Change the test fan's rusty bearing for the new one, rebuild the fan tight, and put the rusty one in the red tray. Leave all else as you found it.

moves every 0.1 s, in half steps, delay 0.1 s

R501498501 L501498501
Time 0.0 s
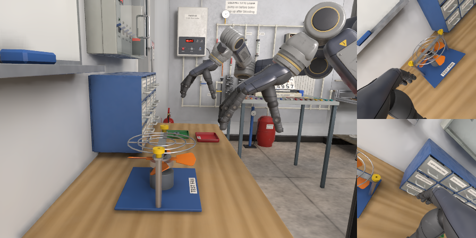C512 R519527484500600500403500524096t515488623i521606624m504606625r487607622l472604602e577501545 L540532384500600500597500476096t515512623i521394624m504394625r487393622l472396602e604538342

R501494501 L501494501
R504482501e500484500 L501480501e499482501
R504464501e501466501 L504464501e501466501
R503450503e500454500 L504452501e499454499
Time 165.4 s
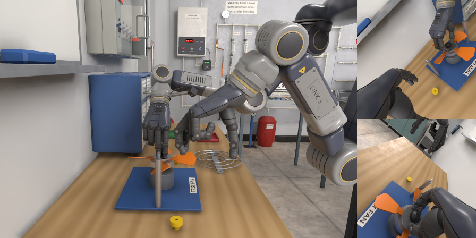C512 R489562423500600500509500400025t515527624i523567625m506566626r491540566l478539559e557524456 L515542369500600500596500473084t515503624i524403626m507404625r490460566l479461559e586548376

Rt501506499i500498500m500496499
R504498501t501514496i499493498m500491496r500500497l501501498
R504498501500504500500t502523492i498488496m499486494
R503500500500538500500t503524491i498487496m499486494l501501497
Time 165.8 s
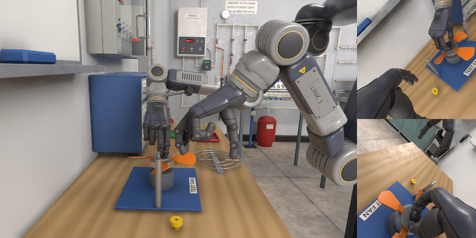C512 R489562423500600500511500401021t514530624i523565625m506566625r491540564l479540558e557524456 L515542369500600500596500473084t515503624i524403626m507404625r490460566l479461559e586548376

R504498498500582500500t503525491i499486496m499484494r500500497
R504498498500610500500t503522492i499488496m500487495l500500498e586566473
R503498500500618500500t504525491i498487496m500486494r499500497l500500498
R503500500500618500500t504524491i498488496m500486494r499500497l500500498
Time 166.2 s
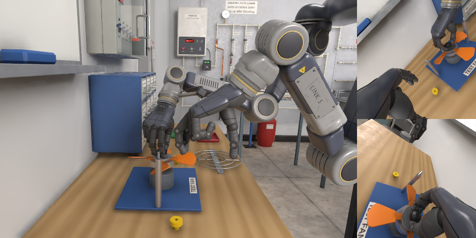C512 R489562423500600500442500418020t514530624i524565625m506565625r490540561l479540555e573536451 L515542369500600500596500473084t515503624i524403626m507404625r490460566l479461559e586548376

R501500499500616500500t504522493i498489497m500487495l500501498
R500498500500614500500t504521493r500501497l500501498
R500498500501612501500t504520493l500501498e531498461
R500500500501610501500t503519494i499490497m499489496l500501498
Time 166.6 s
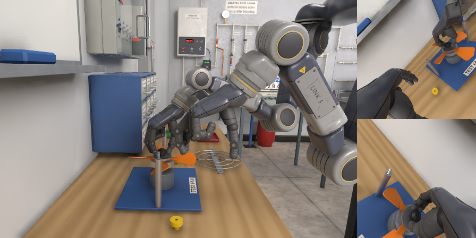C512 R489562422501600500401501489020t515529624i523565625m507564625r490541557l478541552e584540446 L515542369500600500596500473084t515503624i524403626m507404625r490460566l479461559e586548376

R500500500501612501500t502518494i499491497r500501499
R500500500501616501500t502517494m499490496
R499500501501618501500t502517495r500501499
R499498501500612500500t502519494r500502499
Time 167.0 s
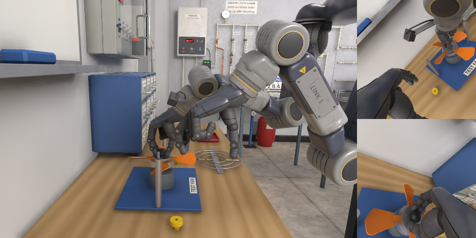C512 R488562422500600499426500568020t515529624i524564625m506564625r490542556l478542551e579531434 L515542369500600500596500473084t515503624i524403626m507404625r490460566l479461559e586548376

R500498503500596500500t503524491i498489496m500488495
R500498503501584499500t503526491
R500498503501568499500t502517495i499492498m500492497
R502498504500534500500t501504499i500498499m500498499r500499500
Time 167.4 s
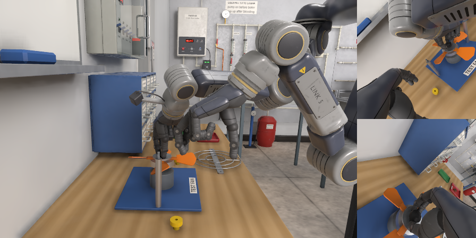C512 R488562422500600500481500598020t514529624i523564625m506564625r490543556l478542551e565513429 L515542369500600500596500473084t515503624i524403626m507404625r490460566l479461559e586548376

R502498504500496500500t501499500i500501500m500501500
R501498501500458500500t501498500i500503500m500502500
R501498501500430500500t500497500i500504500m500504500
R504498501500414500500t500497500i500504500m500504500
